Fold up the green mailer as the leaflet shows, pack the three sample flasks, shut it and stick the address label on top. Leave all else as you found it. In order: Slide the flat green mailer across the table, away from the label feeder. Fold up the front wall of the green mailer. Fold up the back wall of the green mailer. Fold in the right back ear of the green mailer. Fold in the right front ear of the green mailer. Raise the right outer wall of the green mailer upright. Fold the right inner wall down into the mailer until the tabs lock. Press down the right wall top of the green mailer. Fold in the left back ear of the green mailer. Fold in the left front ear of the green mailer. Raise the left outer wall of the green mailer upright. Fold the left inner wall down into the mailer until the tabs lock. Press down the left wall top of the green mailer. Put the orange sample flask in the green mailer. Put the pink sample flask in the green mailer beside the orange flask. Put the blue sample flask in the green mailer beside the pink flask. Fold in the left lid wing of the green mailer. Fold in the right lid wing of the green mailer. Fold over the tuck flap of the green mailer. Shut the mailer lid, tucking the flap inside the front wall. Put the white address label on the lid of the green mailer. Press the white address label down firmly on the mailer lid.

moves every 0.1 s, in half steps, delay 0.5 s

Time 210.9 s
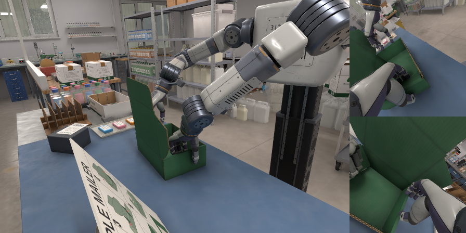C520 R474582455502600499416501447048t515515624i521579626m504578625r488579622l473581609e512528550 L508595409512599502550496413044t515481624i521423625m504420625r487421621l473423609e571496366

L501508494499500496500t500497500i500505500m500503500l500503500e503512495
L500504492504500493500i500505500m500503500r500501500e506520490
L501506487512500491500t500497499i500506499m500503500l500502500e514536480
L499504488521498495500t500497499i500506499m500503500l500503500e521550468
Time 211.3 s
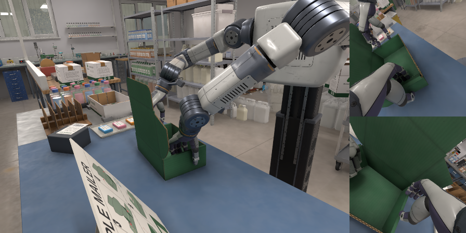C520 R474582455502600499415501447048t515516624i521579626m504578625r488579622l473581609e512528550 L509596408517598497550489414036t515476624i520426625m504423625r487421621l473427609e570497368

L500502490529498501500e533560457
L500500490534500506500r500501500e541568455
L498500490535500508500t500498500i500506499m500503499l500501500e541574464
L497502488535500508500t500497500i500506499e537576475
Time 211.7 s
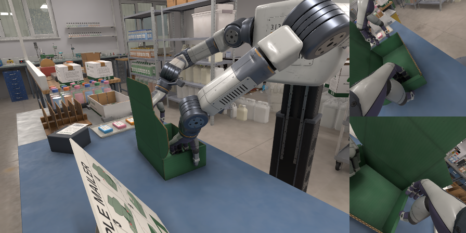C520 R474582455502600499415501447048t515516624i521579626m504578625r488579622l473581609e512528550 L509597407520598497549488414031t516473624i520429626m504426625r487422621l473430609e571499368

Rt499499501 L498502490532500507500t500496499i500507498m500503499r500501500e528564487
Lt500495499i500508499m500503500e517540494
L497502495509500502500t500495499m500504500r500502500
Rt499499500 Lt500494499i500509498
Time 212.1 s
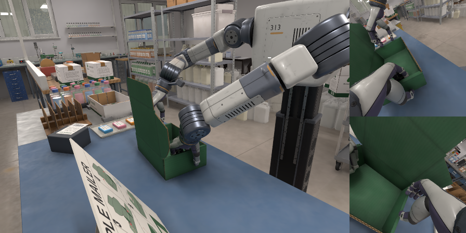C520 R474582455502600499415501447048t516515624i521579626m504578625r488579622l473581609e512528550 L510597407520597514549502413027t516470623i520430626m504428625r487423621l473431609e576510361

Lt500492498i500511497m500505499r500502500
Lt501491498i500512497r500502500
L497500495500500500500t501490497i500512497m501506498r500502500
Lt501488496i500513496r500502500
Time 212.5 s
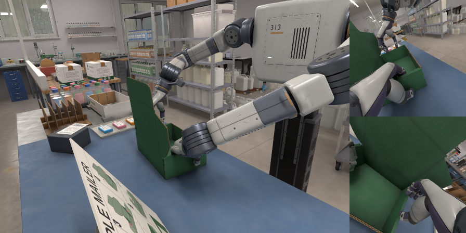C520 R474582455502600499415501447048t515515625i521579626m504578625r488579622l473581609e512528550 L510597406516593533549522415022t516467622i521431625m504430625r487424621l473431609e581522358

Lt501487496i500514496m500506498r500502500l500502500
L495502495m500507498r500502500
Lt501486495i499515496r500503500
Lt501485495l500502499
Lt501484494i499516496m500507498r500503499
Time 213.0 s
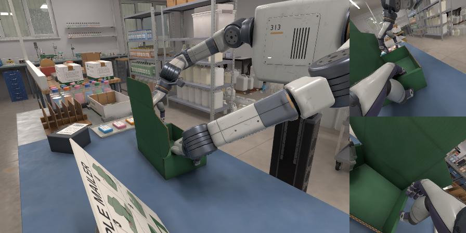C520 R474582455502600499415501447048t515515624i521579626m504578625r488579622l473581609e512528550 L510597406516593534548523415020t516466623i521432626m504431625r487427621l473431609e582522357

Rt500500501 Lt501482493i500516495r500503499
hold
Lt502480492i500517494m500508497
hold
Lt502479491i499518494m501509497
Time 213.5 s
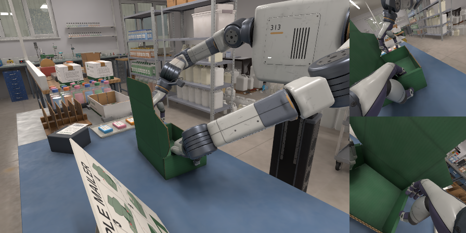C520 R474582455502600499415501447048t515515624i521579626m504578625r488579622l473581609e512528550 L510597406516593534548523415019t516466623i521432626m504431625r487430621l473432609e582522358

Lt502478491i499519494
hold
hold
hold
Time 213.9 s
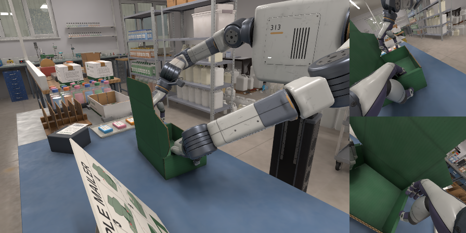C520 R474582455502600499415501447048t515515624i521579626m504578625r488579622l473581609e512528550 L510597406516593534548523415019t516466623i521433626m504432625r487431621l473432609e582522358

hold
hold
hold
hold
